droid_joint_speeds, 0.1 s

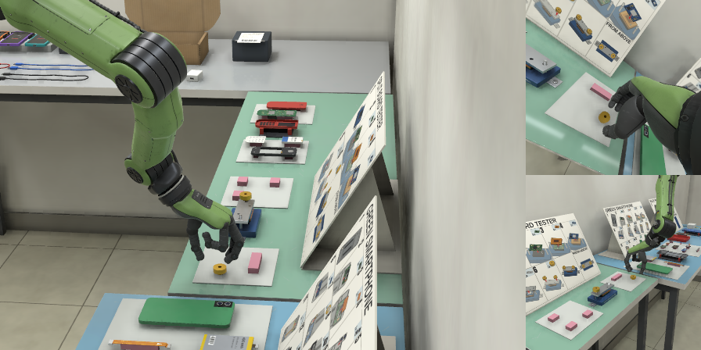R joints -62 62 112 -66 138, 126 -506 47, 0 -2 -100, 8 -100 2, 38, tips 15 20 125, 24 73 125, 7 73 125, -10 40 66. Torso joints 842. Base. Camera -1255 -899 869, 89 19 -42, 20 -98 -2

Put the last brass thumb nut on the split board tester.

[0.01, -0.01, -0.01, 0.00, -0.01, 0.60, 0.000, 0.000, 0.000, 0.000, 0.000, 0.000, 0.000, 0.000, 0.000, 0.000, 0.000, 0.000, 0.000, 0.000, 0.000, 0.00]
